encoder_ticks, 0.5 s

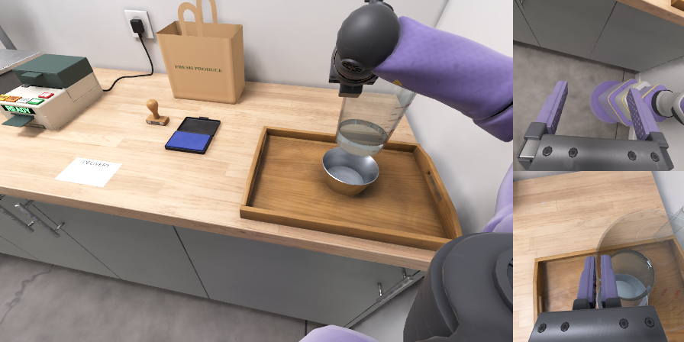R joints 79 87 -60 119 -136 95 71, 355 -420 212, 47 -64 -61, -76 -64 8, 5. L joints -11 53 63 121 -72 105 -19, 246 303 188, 47 -56 -68, -65 -75 16, 68. Torso joints 395. Camera 103 -46 408, 57 -39 -72, -56 -83 0
2942,3039,1367,3404,504,3132,2859,5,1921,2654,2761,3425,1234,3246,1834,68,395

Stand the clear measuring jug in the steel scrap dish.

2943,3017,1382,3554,520,3275,2971,0,1921,2653,2761,3424,1234,3246,1834,68,395
